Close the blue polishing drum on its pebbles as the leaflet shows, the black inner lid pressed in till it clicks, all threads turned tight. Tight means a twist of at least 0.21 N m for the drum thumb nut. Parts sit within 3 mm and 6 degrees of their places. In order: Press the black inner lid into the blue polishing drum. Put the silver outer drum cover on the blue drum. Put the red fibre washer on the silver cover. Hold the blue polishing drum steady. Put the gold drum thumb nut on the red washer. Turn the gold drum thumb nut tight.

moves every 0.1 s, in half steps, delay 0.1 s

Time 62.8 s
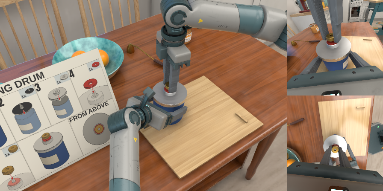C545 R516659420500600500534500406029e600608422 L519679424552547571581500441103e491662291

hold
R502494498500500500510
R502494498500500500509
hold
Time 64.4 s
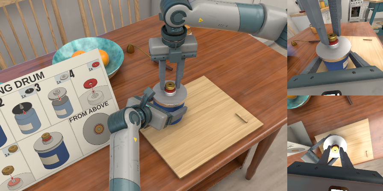C545 R517659421500600500594500533038e600607422 L519679424552547571581500441103e491662291

R500498498500358500500
R499496496500358500500
R501496496500358500500
R502498498500360500500
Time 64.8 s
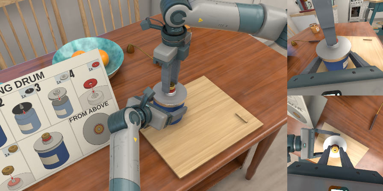C545 R516659421500600500538500592038e600607422 L519679424552547571581500441103e491662291

R502498498500360500500
R500498498500360500500e498494500
R500498498500360500500
R500496498500360500500
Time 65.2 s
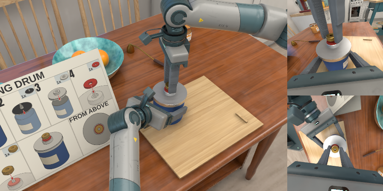C545 R517659421500600500458500591038e600606422 L519679424552547571581500441103e491662291

R502496498500360500500
R501496496500358500500
R501498496500358500500
R499498496500358498500
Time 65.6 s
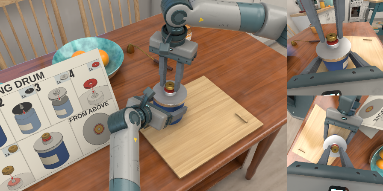C545 R517659421500600500404500529038e601606422 L519679424552547571581500441103e491663291

R500498498500360498500
R500498498500360500500e498492500
R502498498500360500500
R502496498500360500500
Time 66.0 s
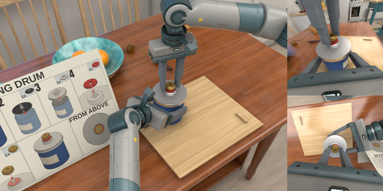C545 R516659421500600500414500449038e601605422 L519679424552547571581500441103e491663291

R501498496502358500500
R500498498500366500500
R500498498500406500500
R500498498500450500500
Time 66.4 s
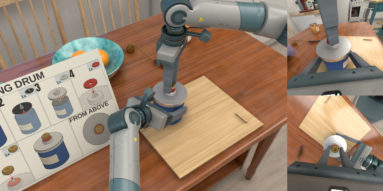C545 R517659421500600500478500402038e600605422 L519679424552547571581500441103e491663291

hold
R501498496502498500462
hold
hold
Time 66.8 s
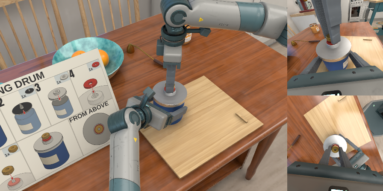C545 R516659420500600500491500400029e600606422 L519679423552546571581500441103e491663291

R502496498500500500500
R502498498500502500500
R502506498500516500500
R502512498500536500500
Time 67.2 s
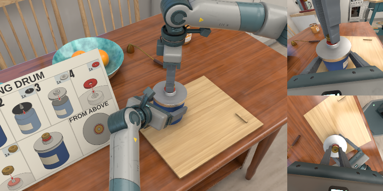C545 R516659420500600500489500401029e600606422 L519679423552546571581500441103e491663291

R502514498500572500500
R502514498500602500500
R502514498500622498500
R502514498500630498500
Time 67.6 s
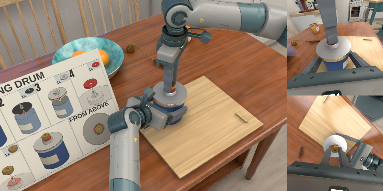C545 R516659421499600500442500419028e600606422 L519679423552546571581500441103e491662292

R502514498500632500500e500502500
R502512498500632500500e502504500
R502512498500632500500e502504500
R502512498498632500500
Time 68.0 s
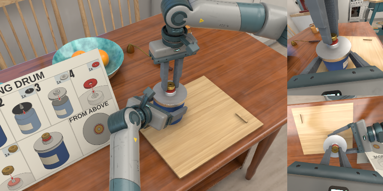C545 R517659421500600501402500482028e600606422 L519679423552546571581500441103e491662292

R500512498498632500500
R500512498500632500500
R500512498500632500500
R500512498500632500500
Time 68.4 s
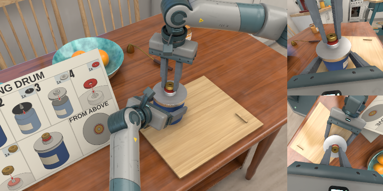C545 R517659421500600500417500556028e600607422 L519679423552546571581500441103e491662292

R500512498500632500500
R500512498500632500500
R500512498500632500500e502506500
R500512498500632500500e500502500
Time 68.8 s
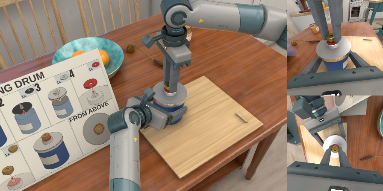C545 R517659420500600500480500598028e600608422 L519679423552546571581500441103e491662292

R500512498500634500500
R500512498500636500500
R500508498502636500500
R500506498502634500500
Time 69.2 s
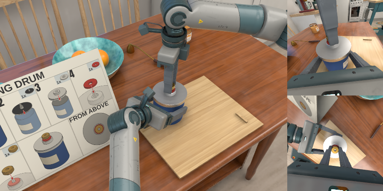C545 R516660421500600500554500584029e600608422 L519679423553547571580500441103e491662292

R502504498500634500500
R500504498500634500500
R500504498500636500500
R500504498500636500500
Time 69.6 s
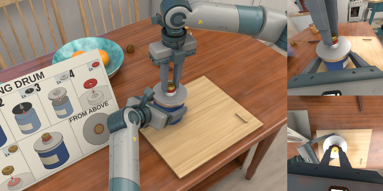C545 R517660420500600500597500522029e600609422 L519679423553547571580500440103e491662292

R500504500502636500500e500500500
R500504498500628500500
R500504498500592500500
R500504500500550500500
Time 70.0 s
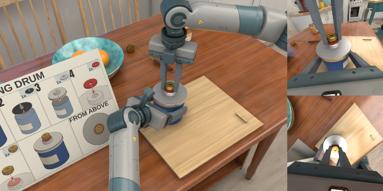C545 R517660420500600500588500453029e600608422 L519679423553547571580500440103e491662292

hold
hold
hold
R500500500500504500514 L500498498500498500515
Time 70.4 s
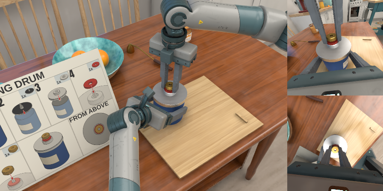C545 R517660420500600500585500447028e600608422 L519679423553547571580500440103e491662292

R500496500500504500522 L500498498500498502525
hold
R502490498 L497496494
R501476496 L489494481
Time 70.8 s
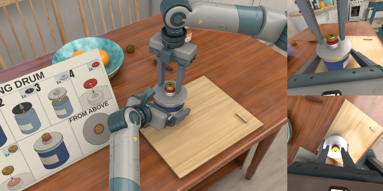C545 R517660421500600500584500446050e600608422 L519680424552547571580500441128e491662291

R503458495 L477490463
R517434490 L457484438
R538418480e525450505 L442474417
R564418469 L434458408
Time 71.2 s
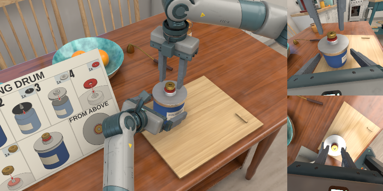C545 R519651420500600500584500446050e601604422 L512678415552547572581501441128e485666284

R579428460e567448501 L441446411e460508457
R574450463e563460499 L454448430e455504456
R555468474e546472497 L469460450
R532484483e526488498 L482476472
